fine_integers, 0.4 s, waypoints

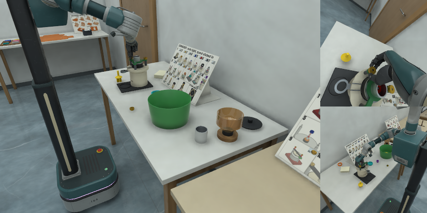R 457 109 939, -1 -1 -100, 37 93 -2, 18, tips 15 32 124, 24 64 125, 6 65 125, -10 42 56, -22 41 51. Base. Camera 29 -1288 1333, 36 80 -48, 90 -43 -4
45661,10854,93928,-5844,-30796,259,1752,1480,3186,12370,2416,6411,12486,602,6466,12479,-1013,4224,5639,-2163,4131,5097,0,0,0

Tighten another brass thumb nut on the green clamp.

45706,10960,93796,-17238,-26312,328,283,1694,4952,11794,2230,5521,12197,574,5547,12150,-1013,4273,5593,-2097,4080,5127,-1,9,2
